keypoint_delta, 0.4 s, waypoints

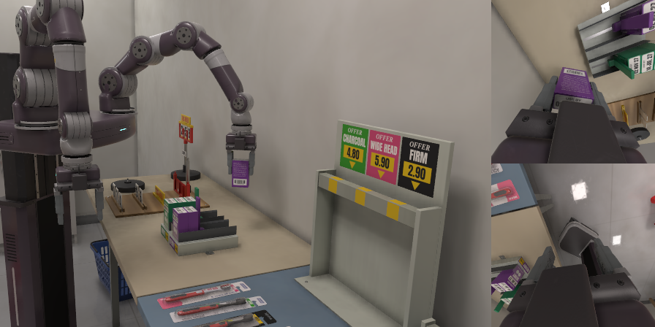R -390 374 1052, 0 100 1, -91 0 -41, 79. L -5 345 1460, 1 100 0, -99 1 12, 59. Base. Camera 570, 1 21 98, 100 -3 0

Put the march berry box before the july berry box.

R500500500500500500500500500 L428494448516498445480500552 B500500500
